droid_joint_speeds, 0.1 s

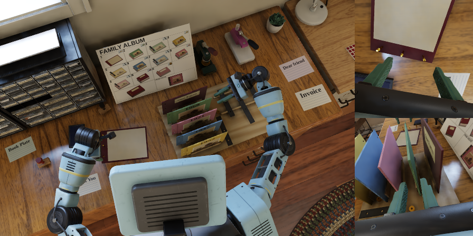R joints 78 61 -23 61 -57 99 -84, 541 -460 122, 15 87 -47, 99 -17 0, 26. L joints 111 16 -69 69 -108 101 -65, 623 108 66, 0 0 -100, -91 42 0, 80. Torso joints 302. Base. Camera 169 -23 1435, 28 -17 -95, -52 -86 0

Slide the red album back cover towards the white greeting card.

[0.01, -0.01, -0.01, -0.02, -0.01, 0.01, 0.00, 0.76, -0.14, -0.08, -0.10, -0.09, -0.09, -0.18, -0.04, 0.36, 0.000, 0.000, 0.000, 0.00]
